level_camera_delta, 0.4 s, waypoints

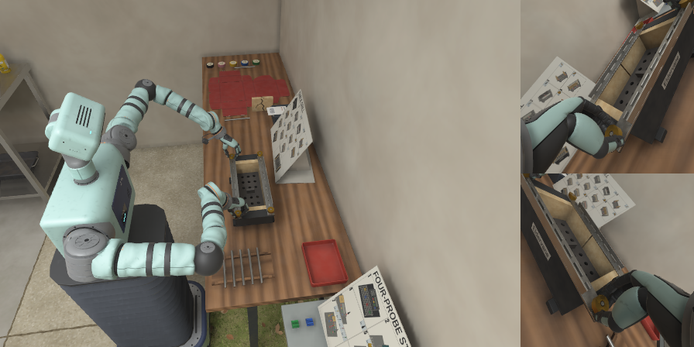R -90 1035 785, 1 100 0, 91 -1 41, 15, tips 10 26 104, 21 56 106, 4 51 104. L -133 1033 1124, 0 100 0, -98 0 18, 17, tips 18 -24 104, 18 -53 105, 4 -52 105. Base. Camera 2026, 0 72 70, 100 0 0

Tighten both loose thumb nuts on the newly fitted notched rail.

R500500501500512500485t515534480i496476490m500489495 L501498499500513499485t489466483i499519492m500515492 B500500500
